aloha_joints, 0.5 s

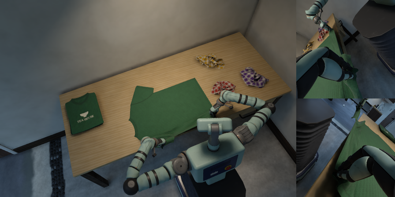R joints 40 81 -27 125 135 -81 -14, 370 -219 849, -18 0 -98, 6 100 -1, 0, tips 12 29 105, 18 41 105, 7 43 106. L joints -61 94 70 144 138 -57 -32, 280 258 901, 0 0 -100, -19 98 0, 0, tips 12 -30 106, 18 -43 106, 2 -43 106. Torso joints 152. Base. Camera -177 394 2394, 50 -11 -86, -35 -93 -9
[-1.069, 1.647, 1.221, 2.515, 2.406, -1.001, -0.558, 0.00, 0.012, -0.030, 0.106, 0.018, -0.043, 0.106, 0.002, -0.043, 0.106, 0.694, 1.411, -0.464, 2.189, 2.360, -1.413, -0.250, 0.00, 0.012, 0.029, 0.105, 0.018, 0.041, 0.105, 0.007, 0.043, 0.106, 0.152, 0.000, 0.000, 0.000]

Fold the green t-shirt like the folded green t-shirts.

[-1.069, 1.649, 1.220, 2.512, 2.408, -1.001, -0.560, 0.00, 0.017, -0.066, 0.087, 0.015, -0.021, 0.094, 0.005, -0.031, 0.099, 0.763, 1.362, -0.504, 2.108, 2.371, -1.465, -0.247, 0.01, 0.017, 0.062, 0.088, 0.016, 0.021, 0.094, 0.004, 0.031, 0.099, 0.152, -0.022, 0.001, 0.000]
